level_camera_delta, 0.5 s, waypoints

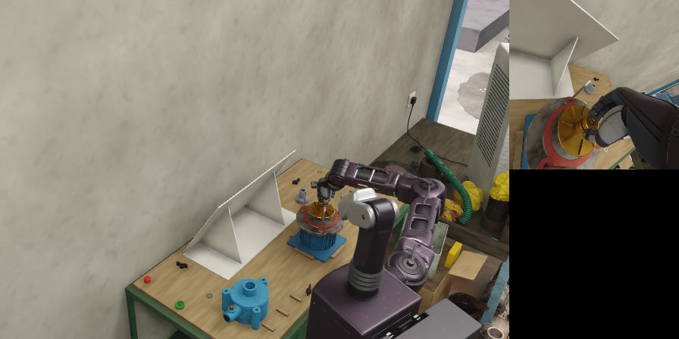R 269 1052 1448, 0 100 -1, -14 1 99, 19, tips 11 24 104, 18 56 105, 3 55 105, -11 51 102, -23 53 91. Base. Camera 1238, 2 54 84, 100 -5 0

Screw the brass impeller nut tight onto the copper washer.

R499499503500521499503t500498500i500502500m500502500r500502500l500502500 B500500500
